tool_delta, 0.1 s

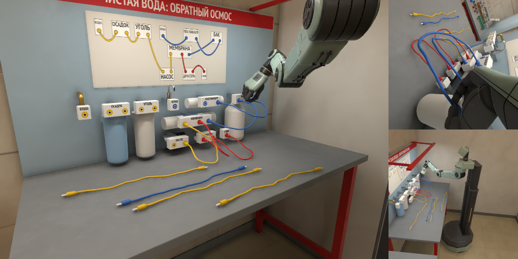R 310 161 1277, -11 87 47, -83 18 -53, 0, tips 23 44 127, 26 65 130, 8 52 81, -13 49 73. Base. Camera 396, 0 24 97, 100 1 0

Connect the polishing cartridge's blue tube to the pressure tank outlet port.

R486501504500499500501t504525485i505478484m500500497r500501498
